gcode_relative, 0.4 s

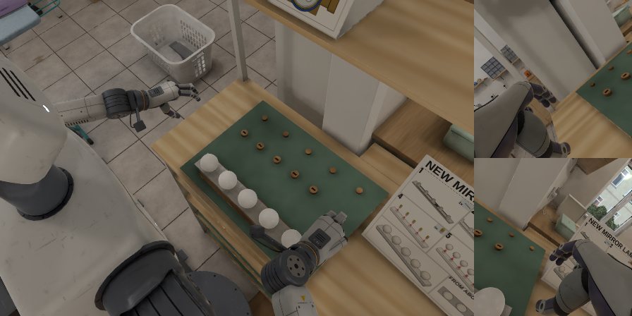R 415 -228 159, 31 4 -95, 95 2 31, 70, tips 15 5 125, 24 90 125, 7 90 126, -10 40 66, -22 40 59. L 437 352 136, 46 -11 -88, -86 20 -47, 71, tips 15 -4 124, 23 -90 125, 6 -90 125, -10 -40 66, -21 -39 60. Base. Camera 135 -373 1022, 27 45 -85, 74 -67 -12

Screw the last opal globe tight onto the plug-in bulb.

T1 G91 G1 X5.6 Y-28.9 Z5.2 A-0.1 B-2.1 C2.3 S69.9
T2 G91 G1 X0.0 Y0.0 Z0.0 A0.0 B0.0 C0.0 S71.5
